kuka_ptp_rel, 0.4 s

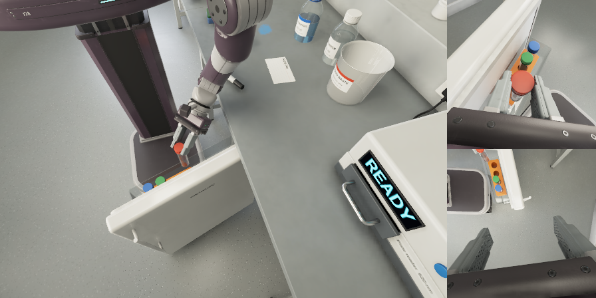R joints 3 30 15 97 27 40 53, 484 -143 1065, 5 29 -96, 97 21 11, 94. L joints 21 88 27 95 -56 -61 147, 327 119 749, 43 -61 -67, -81 -58 1, 32. Torso joints 822. Camera 704 160 1344, -48 13 -87, 28 96 -2

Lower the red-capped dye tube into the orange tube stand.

R: PTP_REL {A1 -0.03, A2 -0.10, A3 0.02, A4 0.11, A5 0.01, A6 -0.06, A7 0.02}
L: PTP_REL {A1 -12.90, A2 3.93, A3 -2.55, A4 -6.13, A5 7.57, A6 -1.69, A7 8.35}
L: GRIP(26.9)
